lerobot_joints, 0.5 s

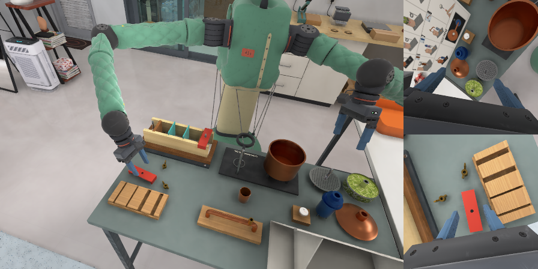R joints 96 67 -108 95 -74 63 -46, 795 -466 823, 11 33 -94, 93 -36 -1, 56. L joints 77 51 -59 115 -106 102 -27, 756 247 1043, 34 -2 -94, -94 -11 -34, 110. Torso joints 563. Base. Camera 1319 -223 1525, -73 -2 -69, -8 99 6
{"right_j1.pos": 96.4, "right_j2.pos": 67.1, "right_j3.pos": -107.8, "right_j4.pos": 95.3, "right_j5.pos": -73.6, "right_j6.pos": 63.3, "right_j7.pos": -46.4, "right_grip.pos": 51, "left_j1.pos": 77.2, "left_j2.pos": 51.1, "left_j3.pos": -58.6, "left_j4.pos": 115.5, "left_j5.pos": -106.0, "left_j6.pos": 101.5, "left_j7.pos": -26.8, "left_grip.pos": 100, "t1.pos": 563.4, "forward.pos": 0.0, "left.pos": 0.0, "turn_left.pos": 0.0}

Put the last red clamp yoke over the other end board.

{"right_j1.pos": 93.7, "right_j2.pos": 66.5, "right_j3.pos": -108.2, "right_j4.pos": 94.7, "right_j5.pos": -74.9, "right_j6.pos": 60.6, "right_j7.pos": -46.9, "right_grip.pos": 51, "left_j1.pos": 76.9, "left_j2.pos": 51.2, "left_j3.pos": -58.7, "left_j4.pos": 115.6, "left_j5.pos": -106.2, "left_j6.pos": 101.2, "left_j7.pos": -26.8, "left_grip.pos": 100, "t1.pos": 567.6, "forward.pos": 0.0, "left.pos": 0.0, "turn_left.pos": 0.0}
